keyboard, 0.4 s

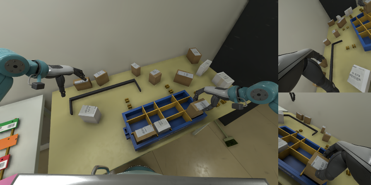R 299 473 299, -26 96 -10, -40 -1 91, 44, tips 15 14 124, 21 73 126, 4 73 125. L -303 395 348, 0 100 0, -52 0 -85, 96, tips 15 12 123, 21 -106 124, 4 -106 125. Base. Head 1 52. Camera 611, 0 79 62, 100 0 0

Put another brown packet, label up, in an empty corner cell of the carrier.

R> d3 f29 s1 x15
